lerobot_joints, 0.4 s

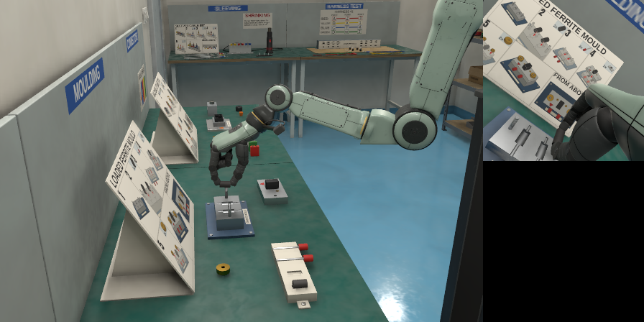R joints 26 5 100 18 -65 -25, 602 -168 109, 12 0 -99, 99 -4 12, 12, tips 19 36 149, 20 78 150, 8 55 76, -14 52 68. Torso joints 758. Base. Camera 722 981 597, -13 -93 -35, -99 15 -1
{"j1.pos": 26.1, "j2.pos": 5.3, "j3.pos": 99.7, "j4.pos": 18.1, "j5.pos": -65.0, "j6.pos": -25.5, "grip.pos": 10, "thumb_x.pos": 19.4, "thumb_y.pos": 35.6, "thumb_z.pos": 148.7, "index_x.pos": 20.4, "index_y.pos": 78.0, "index_z.pos": 150.3, "middle_x.pos": 8.2, "middle_y.pos": 54.5, "middle_z.pos": 76.0, "ring_x.pos": -14.2, "ring_y.pos": 51.8, "ring_z.pos": 67.8, "t1.pos": 758.1, "forward.pos": 0.0, "left.pos": 0.0, "turn_left.pos": 0.0}

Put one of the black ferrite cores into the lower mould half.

{"j1.pos": 26.0, "j2.pos": 5.1, "j3.pos": 99.4, "j4.pos": 17.9, "j5.pos": -64.3, "j6.pos": -25.5, "grip.pos": 0, "thumb_x.pos": 20.3, "thumb_y.pos": 47.0, "thumb_z.pos": 145.9, "index_x.pos": 21.6, "index_y.pos": 67.2, "index_z.pos": 147.4, "middle_x.pos": 8.1, "middle_y.pos": 53.7, "middle_z.pos": 76.5, "ring_x.pos": -14.2, "ring_y.pos": 51.9, "ring_z.pos": 67.8, "t1.pos": 758.1, "forward.pos": 0.0, "left.pos": 0.0, "turn_left.pos": 0.0}
